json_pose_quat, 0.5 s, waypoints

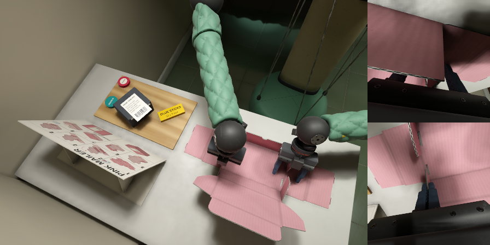R 863 -123 877, 0 -1 -100, -15 99 -1, 3. L 780 88 818, 45 7 -89, -15 99 0, 70. Base. Camera 1110 -47 1671, -34 -31 -89, -54 84 -9
{"right": {"position": [0.863, -0.123, 0.877], "rotation": [0.001, -0.075, 0.997, -0.006], "gripper": 0.003}, "left": {"position": [0.780, 0.088, 0.818], "rotation": [0.235, -0.075, 0.969, 0.017], "gripper": 0.070}, "base": [0.000, 0.000, 0.000]}

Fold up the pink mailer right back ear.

{"right": {"position": [0.838, -0.126, 0.867], "rotation": [0.161, -0.076, 0.984, 0.010], "gripper": 0.000}, "left": {"position": [0.781, 0.088, 0.805], "rotation": [0.240, -0.076, 0.968, 0.014]}, "base": [0.000, 0.000, 0.002]}
